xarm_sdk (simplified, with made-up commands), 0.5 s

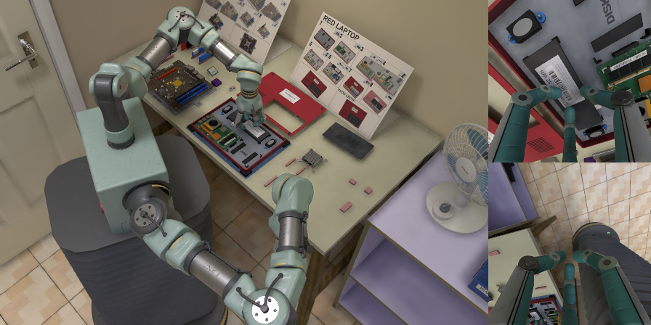R 345 -317 989, 0 0 -100, -92 39 0, 13, tips 0 -15 146, 13 7 146, -13 7 147. L 477 246 834, 1 0 -100, -93 -37 -1, 33, tips 0 26 145, 19 -11 143, -22 -12 143. Base. Camera -3 -848 2136, 24 57 -79, 93 -37 1
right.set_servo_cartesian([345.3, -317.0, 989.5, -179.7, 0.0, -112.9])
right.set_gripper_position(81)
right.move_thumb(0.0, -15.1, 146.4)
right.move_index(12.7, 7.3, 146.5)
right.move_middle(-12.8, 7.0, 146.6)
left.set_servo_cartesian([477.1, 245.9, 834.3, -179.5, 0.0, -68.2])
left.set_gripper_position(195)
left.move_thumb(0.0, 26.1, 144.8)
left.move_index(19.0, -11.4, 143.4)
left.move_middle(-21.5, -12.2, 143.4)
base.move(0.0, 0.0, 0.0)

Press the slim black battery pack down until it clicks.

right.set_servo_cartesian([346.7, -315.8, 989.6, -179.7, -0.1, -112.9])
right.set_gripper_position(82)
right.move_thumb(0.0, -15.2, 146.4)
right.move_index(12.9, 7.5, 146.6)
right.move_middle(-13.1, 7.2, 146.7)
left.set_servo_cartesian([477.2, 247.5, 841.4, -179.8, 0.1, -68.3])
left.set_gripper_position(257)
left.move_thumb(0.0, 30.6, 147.1)
left.move_index(25.4, -14.3, 146.2)
left.move_middle(-24.9, -14.2, 146.3)
base.move(0.2, 0.0, 0.0)
